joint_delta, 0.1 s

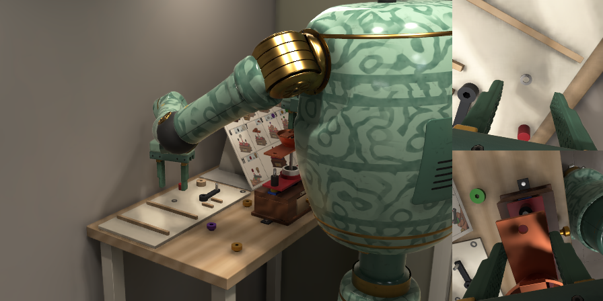R joints 66 25 -72 112 114 -131 16, 389 -75 185, 2 0 -100, -92 -38 -1, 49. L joints 55 23 -52 63 84 -108 10, 553 227 57, 0 0 -100, 79 61 0, 54. Torso joints 396. Base. Camera -888 939 697, 81 -49 -32, -52 -85 0

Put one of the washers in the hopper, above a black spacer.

R495501500503495503499490 L501499500497499501498476 B500500500
